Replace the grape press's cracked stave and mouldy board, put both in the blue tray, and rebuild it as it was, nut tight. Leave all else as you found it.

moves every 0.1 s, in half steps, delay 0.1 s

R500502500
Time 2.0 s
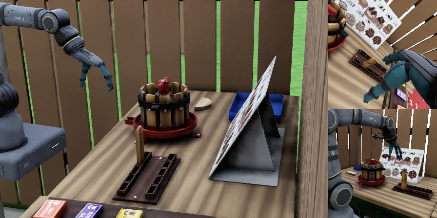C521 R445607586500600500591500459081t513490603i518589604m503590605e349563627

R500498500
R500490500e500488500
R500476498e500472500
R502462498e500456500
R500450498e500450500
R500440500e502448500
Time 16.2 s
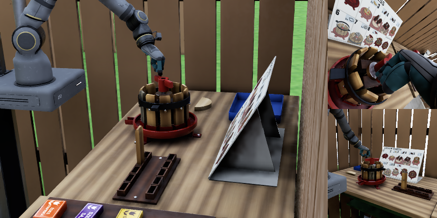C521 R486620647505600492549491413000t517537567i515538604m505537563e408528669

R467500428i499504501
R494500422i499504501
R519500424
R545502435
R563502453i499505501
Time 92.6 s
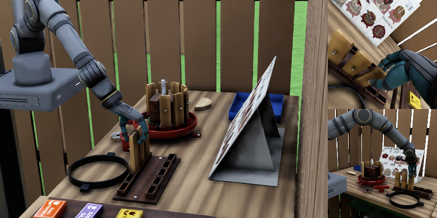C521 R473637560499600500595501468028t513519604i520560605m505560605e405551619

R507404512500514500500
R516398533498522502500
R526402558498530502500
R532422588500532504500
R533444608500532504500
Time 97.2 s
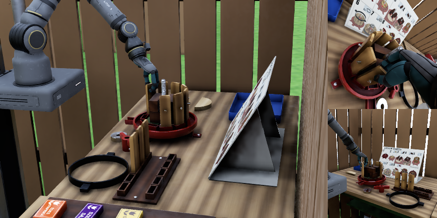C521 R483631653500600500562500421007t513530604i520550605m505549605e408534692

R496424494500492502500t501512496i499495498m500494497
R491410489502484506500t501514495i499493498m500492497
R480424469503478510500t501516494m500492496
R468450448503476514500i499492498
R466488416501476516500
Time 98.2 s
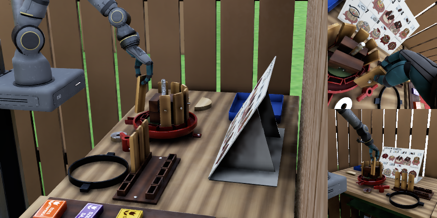C521 R479618623486599499578510439007t513529604i520550605m506549605e405527668

R553514372500484502500
R560518376500480502500t500509497
R564528379500476500500t500507497i499497498m500496498
R566538385500472500500t500506498i499497499
R567552393500468502500i500498499
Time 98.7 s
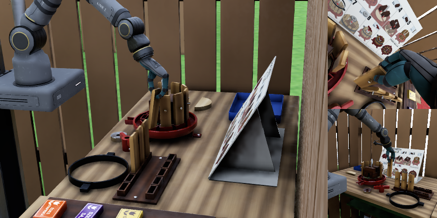C521 R492622596485599497587512452008t513529604i520550605m505549605e418538649

R564562403500466502500t500510497i500496499m500495498
R549562424498470502500t501517494i499492497m499492496
R534554446498474502500
R518534471m499491496
R509518487m500492496
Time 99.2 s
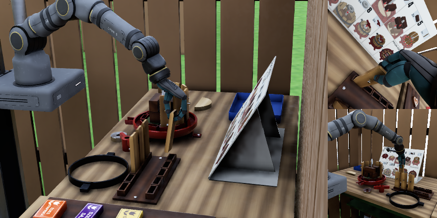C521 R502634580483598494595514471007t513530604i520550605m505549605e426558633

Rt501515495i499493498
Ri499494498m500492497
Rt501514495
R498502500500498500500t501512496i499495498m499493497
R498504500500496500500t501510496i499496498m499494497
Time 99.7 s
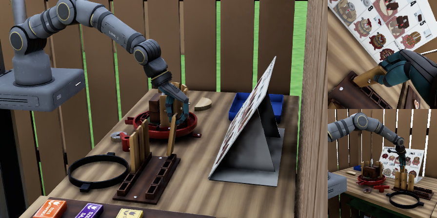C521 R503634580484598493595514472007t513530604i520550605m506549605e426559632

R498508500500494498500t500509497i499497499m499495498
R500510502500494498500
R502510502t501512496i499495499m499493497
R506508504t501514495i499493498
R510508505m500492496
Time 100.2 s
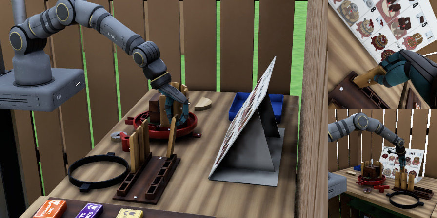C521 R503636580485599493596513475007t513529604i520550605m505549605e425559631

R504508504502500496500i499494498m500493497
R494510498503500490500t501512496i499495498
R479512491507500483500m499494497
R473516490509500479500t500511496
R473516490509500479500
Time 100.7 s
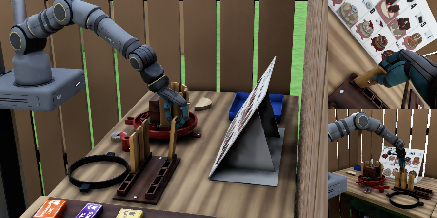C521 R501638580493600496597506476007t513529604i520550605m505549605e422557628

R479514491505500484500t501513496m500493497
R488512495503500490500t501515495i499494498
R494512498t501516494m500492496
R498510498t501515495
Rt501514495
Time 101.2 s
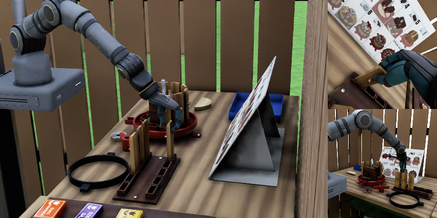C521 R499640579501600499597499476007t513530604i520550605m505549605e417556623

Rt501513496m499493497
R500502500t501512496i499495499
hold
Rt500509497i499496499m500495498
Rt500503499i500499499m500498499
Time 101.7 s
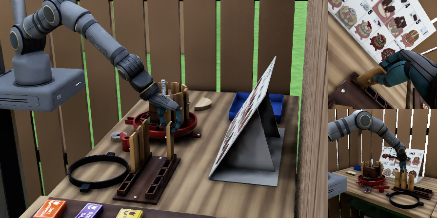C521 R499640579501600499597499476007t513529604i520550605m505549605e417557623

Rt500499500i500500499m500501500
Rt500499500i500501500
Rt500498500i500502500m500502500
Rt500498500i500503500m500502500
Rt500494500i500506500m500506500
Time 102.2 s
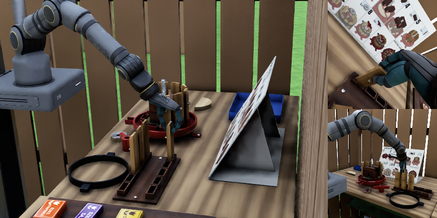C521 R499640579501600499597499476013t513526604i520552605m505551605e417557623

Rt500493500i500507500m500508500
Rt500494500
hold
hold
hold
hold
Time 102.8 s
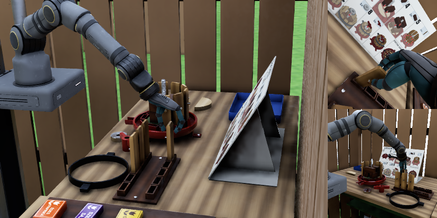C521 R499640579501600499597499476027t513519604i520559605m505559605e417557623

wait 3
R500498500
R500478500
R500452500500502500500
R500424500500508502500
R500404502500516504500
R499392514502528506500
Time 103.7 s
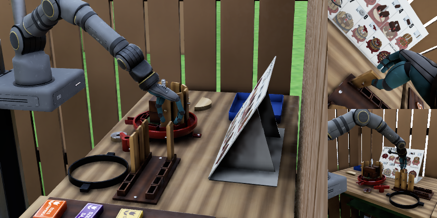C521 R499629578500600499596500472027t513519604i520559605m505559605e416550628

R498390530503538508500
R497400550505542510500
R497412568505544510500
R494428587505546508500
R493442603504546506500
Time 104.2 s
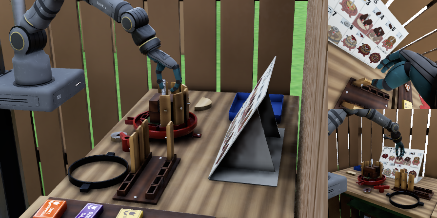C521 R498607590494600503583507444027t513519604i520559605m505559605e417538646

R492456615504546506500
R492468623504544504500
R493482629502544504500
R493494631502544502500
R493508633500544500500
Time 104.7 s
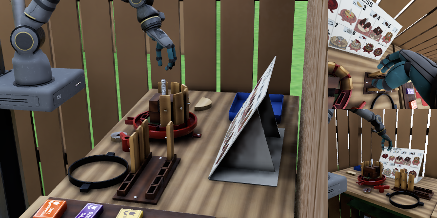C521 R496600617493599508559510420027t513519604i520559605m505559605e413531666

R493518633500544498500
R493532631498544498500
R492544625496544498500
R494562615494544498500
R495576603492542497500
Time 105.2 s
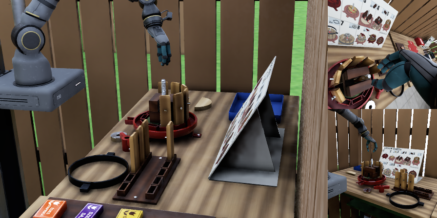C521 R495607646497600507529507405027t513519604i520559605m505559605e412533680

R497590578490542497500
R498596554488538497500
R498588528492528499500
R499576510496516500500
R500562502
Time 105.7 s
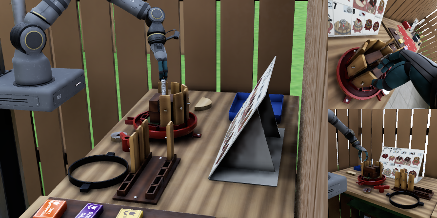C521 R494626657500600500505500400027t513519604i520559605m505559605e420544691

R500552498500502500500
R500534498
R500518498
hold
hold
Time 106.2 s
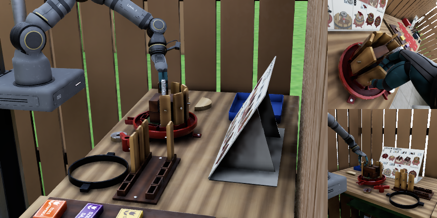C521 R494632657500600500504500400027t513519604i520559605m505559605e423547693

hold
Rt500506500i500495500m500495500
Ri500490500
Rt500506500i500493500m500495500
Rt500505500i500495500m500495500
Rt500504500m500495500
Rt500503499m500498499
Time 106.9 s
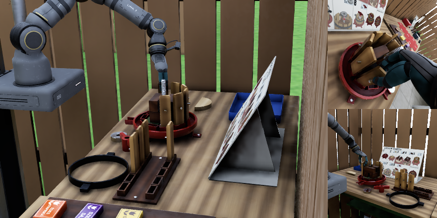C521 R494632657500600500504500400011t513527605i520550605m505552605e423547693

Rt501516494i498492497m500493496
Rt503527487i497486494m500488493
Rt504529485i497484493m499486493
Rt504530484i497483492m499486493
Rm499486493
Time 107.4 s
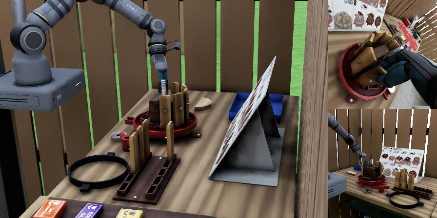C521 R494632657500600500504500400006t513531603i519549605m505549604e423547693

Rt504528485
Rt504527486m499488494
Rt504526487i503484494
R500490500t503525488i503485494m500489495
R500466500t503524488
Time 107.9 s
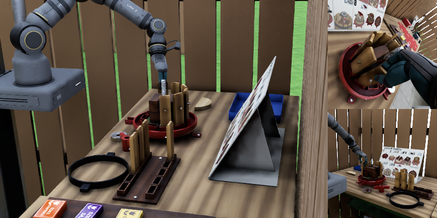C521 R494632657500600500504500400006t513530603i517549605m505549604e423547692

R498438500502496500500t502522490i501487495m499490496
R496412500502486502500t501519492i500489496m498491496
R490398497504474504500t501517493i500490496m499492496
R481392491508464505500t501514495i499492497m500493497
R468400472511458509500t501513495i499493497m500494497
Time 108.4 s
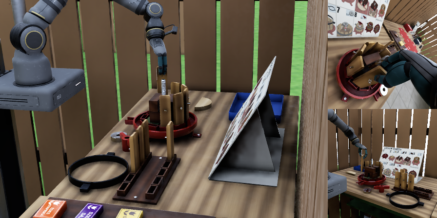C521 R493613657498600502517503401007t512530604i520549605m506550605e414536688

R457412451511456511500t500512496i499494498
R449434423511460511500t500511496m499495498
R443456402511464511500t501514495i499493497m499494497
R444476386509468511500t502515494i499492497m499493497
R446490377507472510500t502517494
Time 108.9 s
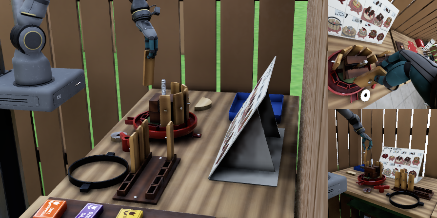C521 R481599640488599509545513412007t512530604i520549605m505550605e399525673

R451500375505476508500t502519492i499491497m500491496
R455506373502480506500t503520491i498490496
R459512370502480506500t503520492i498489496m500490496
R461518370500480506500t502519492
R463524370500482506500t502518493
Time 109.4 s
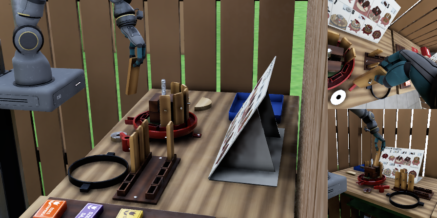C521 R471600612482598509558518421006t512530604i520548605m506550605e398524665

R467528370500482504500t502516494i498491497m499491496
R471532370500482502500t502514495i498493498m499493497
R475536371500480502500t502512496i499494498m499494497
R477538371498480500500t502510497i499495498m500495498
R481544373498478500500t502509497
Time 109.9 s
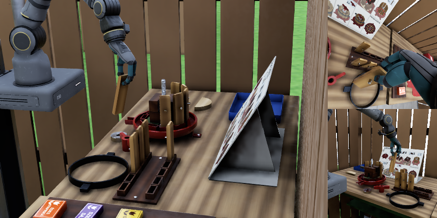C521 R465607584478597507568520430007t512529604i520548605m505550605e407529653

R485550375498476500500t501509497i499496498m500496498
R492556376498474500500t501509497
R502564382498470498500t502512496i499494498m499495497
R512572389498464494500t502515495i498492498m499493497
R526578410497458492500t502518493i498491497m499491496
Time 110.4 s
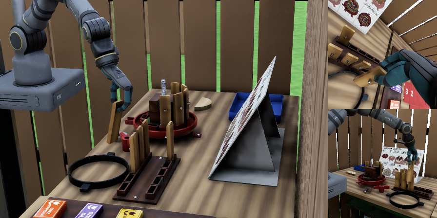C521 R464619557478598502581519445007t513529604i520549605m505550605e413544632

R538580437495456492500t503519493i498490496
R542574467495458492500t502517493m500492496
R542560493498466494500t502516494i499491497m500493497
R532540506498476496500t502515494i499492497m500494497
R519522509t502514495i498493497
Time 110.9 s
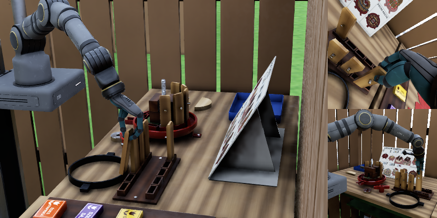C521 R472633549483598494594514470007t512529604i521548605m505549605e414559619

Rt502512496i498494498m499494498
Rm499495498
hold
hold
hold
Rt502511497
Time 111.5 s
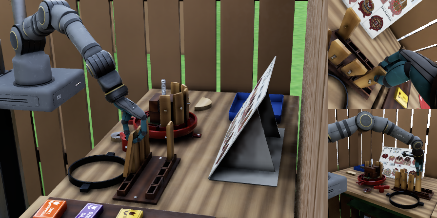C521 R473634549484598493595514472007t513529604i520549605m505550605e414560619

hold
R502502502
Rt501510497m500496499
Rt501509497i499494498
Rt501508497i499495498m500497498
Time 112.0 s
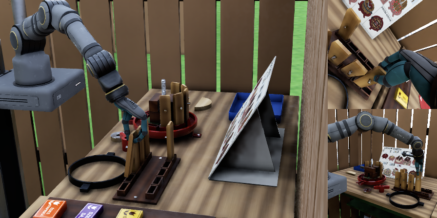C521 R473634549484598493595514472008t513529604i520549605m505550605e414560619

Rm500497498
Rt501506498i499496499m500498499
R500504500496502498500t501510497i499495498m500496499
R498508500494504496500t502516495i498492497m500494498
R500510500494504496500t502517494i498491497m500493497
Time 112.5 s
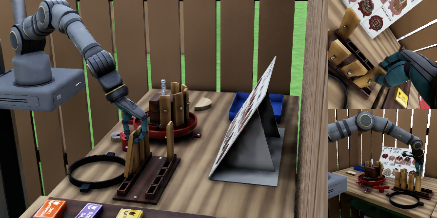C521 R473635549484598492595513471007t513529604i520549605m505550605e414559619

R500510500
R506508504t502514495i499491497
R510506505500500498500t502512496i499492497m500494497
R504506504502500494500t501510497i499493498m500495498
R494508498505500490500t501508498i499494498m500496499e489498493
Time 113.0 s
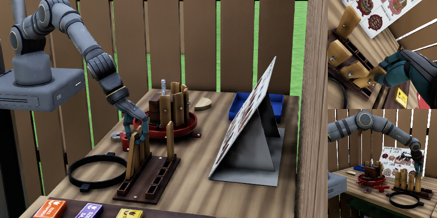C521 R474636550486599491595510470007t513529604i520549605m505549605e414558620

R481512493507500483500t501507498i499495498m500497499
R475516490509500479500t501506498i499496498
R473516490507500480500t501505499i499497499m500498499
R477514490507500483500t501504499i499498499m500499499
R488514495t501506498i499497499m499498499
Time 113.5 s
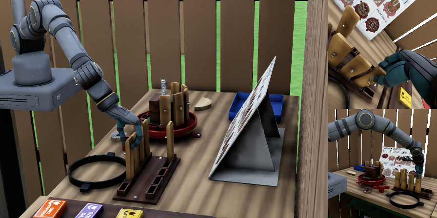C521 R470639548500600496595499470009t513528605i520549605m506550605e407558615

R494514498
Rt501508498i499495499m500497499
Rt501511497i499493498m500495498
Rt501514495i499492497m500494497
Rt501512496i499493497
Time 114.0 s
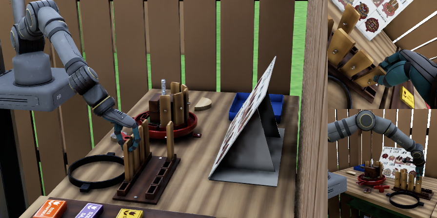C521 R469640548501600497595498470007t513529604i520548605m505549605e406559614

Rt501510497i499495498m500496498
Rt501507498i499496499m500497499
Rt500502500i500499500m500499500
Rt500499500i500501500m500501500
Rt500499500
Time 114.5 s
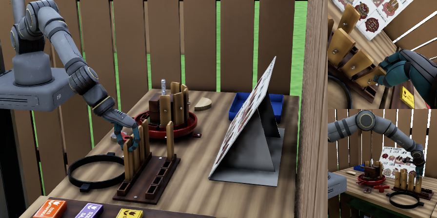C521 R469640548501600497595498470010t513527605i520549606m506550605e406559614

Rt500499500i500502500m500502500
Rt500498500i500502500m500502500
Rt500495500i500507500m500506500
Rt500489500i500512500m500511500
Rt500487500i500514500m500513500
hold
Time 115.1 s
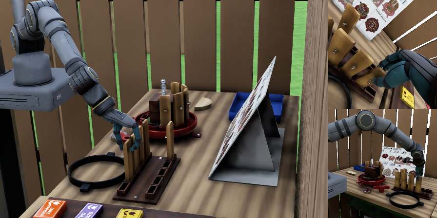C521 R469640548501600497595498470027t512520605i520559606m506559605e406559614

Rm500505500
hold
hold
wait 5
R500500500
R500480500
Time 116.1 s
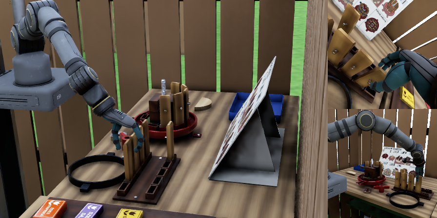C521 R469640548501600497595498470041t512512605i520566606m506566605e406559614

R500454500
R504426506498500498500
R509412515
R519412545494500500500
R527422574492498501500
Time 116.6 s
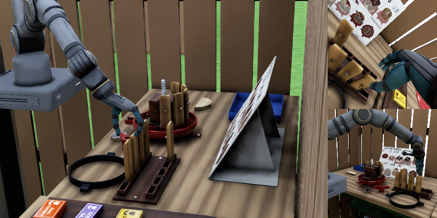C521 R471625551502600495595497470041t512512605i520566606m506566605e405550619

R533442600492498499500
R534460614492498499500
R532476622494500498500
R531486628494500498500
R527494628496500496500
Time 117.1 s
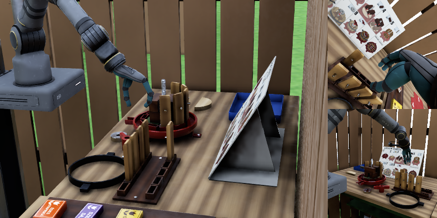C521 R478615575503599489595494471041t512512605i520566606m506566605e403534635

R525500629496500496500
R525506629498498496500
R523510629498498496500
R523516627500498496500
R521522627500500494500
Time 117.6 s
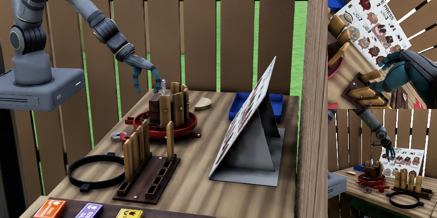C521 R483616604507599486595490472041t512512605i520566606m506566605e400527648

R519528625502498494500
R514538621503498492500
R509552610507498491500
R504566594509498487500
R502570560511496485500
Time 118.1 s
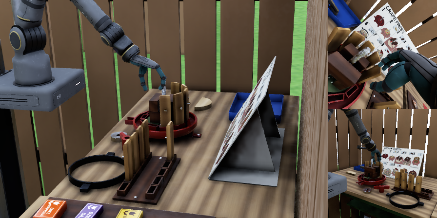C521 R486625629513599489595485472041t512512605i520566606m506566605e401527649

R498566528511494485500
R498558506507496489500
R498550500
R500534500
R500518500
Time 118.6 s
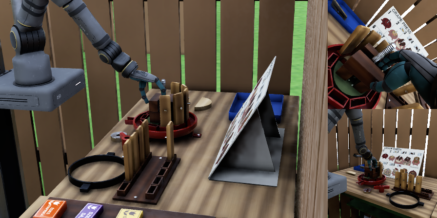C521 R486637633520598494594479473041t512512605i520566606m506566605e404535635

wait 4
R500504498
hold
Rm499500500
hold
hold
hold
Rt500503500i500497500m500497500
Rt500505500i500495500m500495500
Rt500505500i500494500
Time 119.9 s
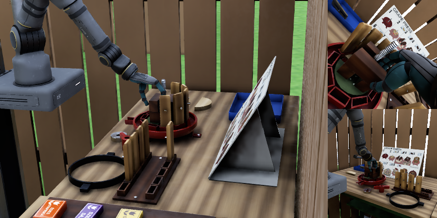C521 R486638633520598494594479473039t512513605i520565606m505565605e405535635

Rt500505500i500494500m500495500
Rt500505500i500494500m500495500
Rt501500500i500499500m500495500
Rt501507499i499496499m500497499
Rt502523493i498488496m500491496
